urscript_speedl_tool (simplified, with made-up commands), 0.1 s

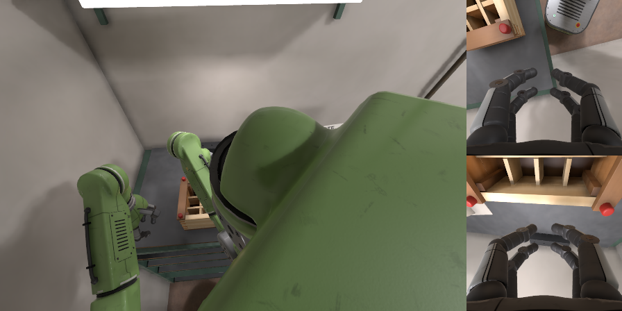R -119 619 480, 9 90 43, -98 14 -10, 22, tips 18 -19 146, 18 20 147, -18 19 146, -18 -19 147. L -287 611 220, 0 100 0, -17 0 -98, 22, tips 18 19 146, 18 -19 147, -18 -19 146, -18 18 146. Base. Head -64 49. Camera 810, 0 76 65, 100 0 0

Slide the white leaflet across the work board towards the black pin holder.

right: speedl(in_tool([-0.011, -0.112, 0.031, 0.50, 0.03, 0.55]), a=5)
right: rq_move(211)
right: set_thumb([0.000, 0.000, 0.000])
right: set_index([0.000, 0.000, 0.000])
right: set_middle([0.000, 0.000, 0.000])
right: set_ring([0.000, 0.000, 0.000])
left: speedl(in_tool([0.000, 0.000, 0.000, 0.00, 0.00, 0.00]), a=5)
left: rq_move(210)
left: set_thumb([0.000, 0.000, 0.000])
left: set_index([0.000, 0.000, 0.000])
left: set_middle([0.000, 0.000, 0.000])
left: set_ring([0.000, 0.000, 0.000])
set_base([0.000, 0.000, 0.00])
set_head([0.00, 0.00])
